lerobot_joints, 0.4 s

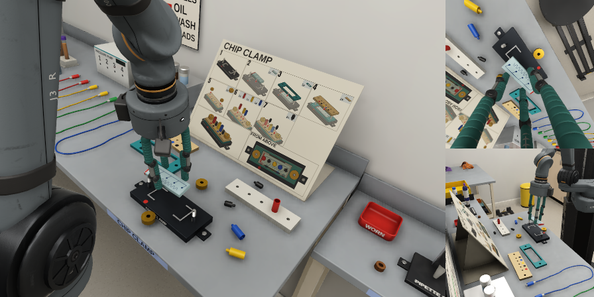R joints 97 -56 7 130 -12 38 -80, 268 -362 97, 12 -13 -98, -50 85 -18, 49. Torso joints 695. Base. Camera -195 -233 502, 72 -39 -57, -40 -91 10
{"j1.pos": 97.1, "j2.pos": -56.0, "j3.pos": 6.7, "j4.pos": 130.0, "j5.pos": -11.7, "j6.pos": 38.2, "j7.pos": -79.9, "grip.pos": 38, "t1.pos": 694.8, "forward.pos": 0.0, "left.pos": 0.0, "turn_left.pos": 0.0}

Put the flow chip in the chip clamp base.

{"j1.pos": 97.4, "j2.pos": -53.9, "j3.pos": 14.5, "j4.pos": 131.7, "j5.pos": -8.7, "j6.pos": 29.9, "j7.pos": -76.1, "grip.pos": 34, "t1.pos": 694.8, "forward.pos": 0.0, "left.pos": 0.0, "turn_left.pos": 0.0}
